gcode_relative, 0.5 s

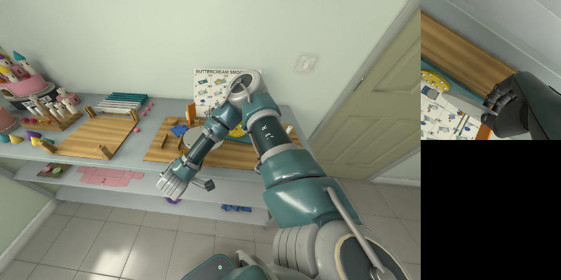R 481 -192 99, 72 -68 13, 9 -9 -99, 2, tips 16 37 124, 23 53 123, 3 55 124, -12 55 120, -27 63 108. Base. Head -29 46. Camera 125 -42 554, 61 -33 -72, -48 -88 0

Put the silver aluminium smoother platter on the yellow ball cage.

G91 G1 X-4.1 Y-109.4 Z0.5 A3.1 B2.6 C2.2 S0.0
